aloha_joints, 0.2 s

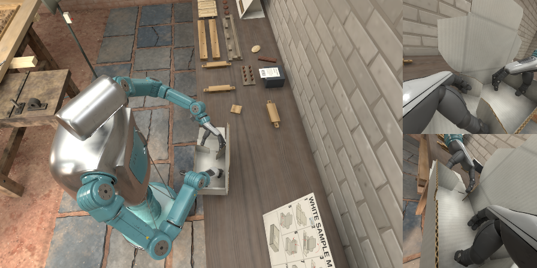R joints 39 28 -56 109 30 -67 21, 446 -50 857, 1 1 -100, 76 65 1, 62, tips 15 9 124, 21 86 125, 4 86 125. L joints 28 44 -42 98 87 -38 14, 456 117 879, -22 -73 -64, -96 28 0, 83, tips 15 3 125, 21 -94 126, 4 -96 125. Torso joints 336. Base. Camera 443 -566 2058, -2 55 -83, 100 -5 -6
[0.482, 0.773, -0.727, 1.705, 1.526, -0.656, 0.248, 0.86, 0.015, 0.003, 0.125, 0.021, -0.094, 0.126, 0.004, -0.096, 0.125, 0.679, 0.488, -0.986, 1.900, 0.531, -1.170, 0.374, 0.65, 0.015, 0.009, 0.124, 0.021, 0.086, 0.125, 0.004, 0.086, 0.125, 0.336, 0.000, 0.000, 0.000]

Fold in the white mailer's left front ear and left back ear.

[0.474, 0.746, -0.754, 1.753, 1.351, -0.601, 0.437, 0.75, 0.015, -0.006, 0.126, 0.021, -0.092, 0.126, 0.004, -0.093, 0.125, 0.664, 0.493, -0.991, 1.885, 0.525, -1.148, 0.368, 0.67, 0.015, 0.007, 0.124, 0.021, 0.087, 0.125, 0.004, 0.087, 0.126, 0.336, 0.000, 0.000, 0.000]
